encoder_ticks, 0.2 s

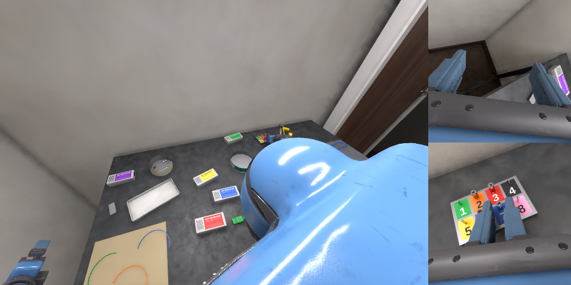R joints 77 43 49 39 -49 130, 354 -915 35, 62 -55 -56, -66 -75 0, 18. L joints 6 0 135 0 -80 -146, 549 263 130, 81 8 -58, 40 -79 45, 94. Torso joints 560. Base. Head -46 41. Camera 88 -61 694, 52 -54 -66, -72 -69 0
2922,2538,2609,2497,1485,3526,18,2115,2049,3581,2049,1137,383,94,560,0,0,2048,1521,2518

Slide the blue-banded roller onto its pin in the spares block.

2922,2535,2625,2490,1475,3537,23,2115,2049,3581,2049,1137,383,94,560,0,0,2048,1522,2519
